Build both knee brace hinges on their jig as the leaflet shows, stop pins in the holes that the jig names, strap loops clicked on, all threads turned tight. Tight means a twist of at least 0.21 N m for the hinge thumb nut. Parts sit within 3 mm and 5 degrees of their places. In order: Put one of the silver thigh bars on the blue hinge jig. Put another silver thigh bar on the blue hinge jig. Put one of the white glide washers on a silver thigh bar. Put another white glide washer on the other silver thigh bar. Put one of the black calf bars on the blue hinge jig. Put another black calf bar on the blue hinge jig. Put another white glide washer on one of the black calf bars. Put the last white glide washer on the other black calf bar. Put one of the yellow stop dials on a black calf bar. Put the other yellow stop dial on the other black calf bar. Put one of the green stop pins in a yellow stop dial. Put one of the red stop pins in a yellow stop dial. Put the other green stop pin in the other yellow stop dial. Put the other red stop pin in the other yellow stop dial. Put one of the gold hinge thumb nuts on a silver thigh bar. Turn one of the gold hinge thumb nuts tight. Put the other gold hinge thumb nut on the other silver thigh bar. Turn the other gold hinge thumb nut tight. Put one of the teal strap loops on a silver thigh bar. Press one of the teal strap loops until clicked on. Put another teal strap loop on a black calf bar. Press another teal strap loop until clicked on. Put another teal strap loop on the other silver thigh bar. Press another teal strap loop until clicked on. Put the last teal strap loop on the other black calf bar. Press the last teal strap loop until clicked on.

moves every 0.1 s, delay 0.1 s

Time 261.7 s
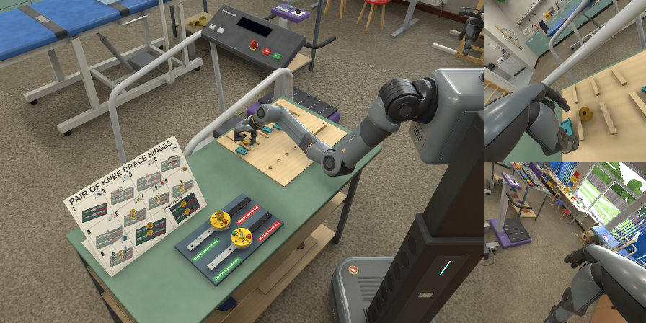C544 R706667575500600500534500594096t517487622i529606623m506607625r482607621e780633519 L505771564500600500590500456030t517486623i526422625m506456575r487460567e582723481

L502503509
hold
hold
hold
hold
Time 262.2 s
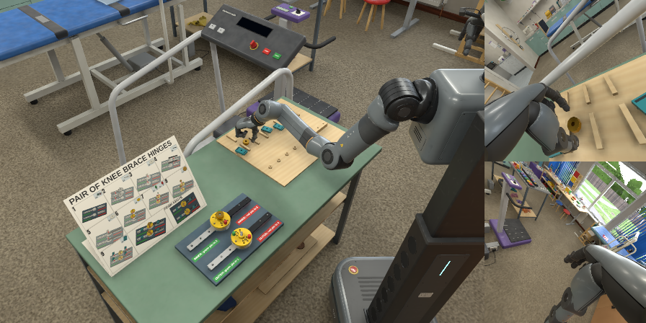C544 R706666575500600500534500594096t517487622i529606623m506607625r482607621e780633519 L506772570500600501590500457030t517486623i526422625m506456575r487460567e582723486

hold
L501500500
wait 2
Lt500499500i500501500
L499506500500499501500t500495500i500505500
L498512500
L499512501t500495500i500505500
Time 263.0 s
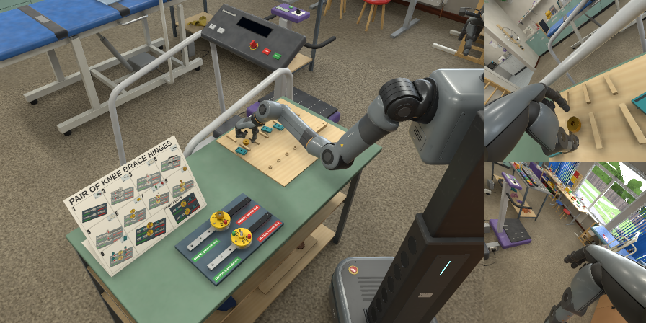C544 R706666575500600500534500594096t517487622i529606623m506607625r482607621e780633519 L506773570499600501591501458028t517484623i526424625m506456575r487460567e582723486

L499508500t500496500i500505500
L500504500t500497500i500505500
Lt500497500i500505500
Lt500496500i500505500
Lt500496500i500506500
